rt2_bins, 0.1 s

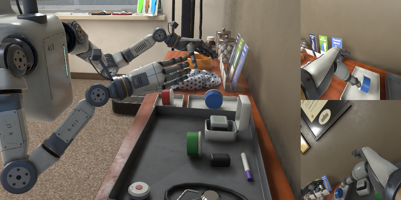R 426 16 277, 42 90 -7, 84 -36 40, 96, tips 15 -12 123, 21 106 124, 4 106 125, -13 107 122, -28 104 102. L 541 435 195, 60 -34 -72, -70 -66 -28, 96, tips 15 12 123, 21 -106 124, 4 -106 125, -13 -107 122, -28 -104 102. Camera 516 -793 505, -16 91 -38, 99 17 -1

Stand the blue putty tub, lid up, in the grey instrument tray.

0 128 128 128 128 128 128 0 128 128 128 128 128 128 128 128 128 128 128 128 128 128 128 132 125 119 132 134 110 0 128 128 128 128 128 128 128 128 128 128 128 128 128 128 128
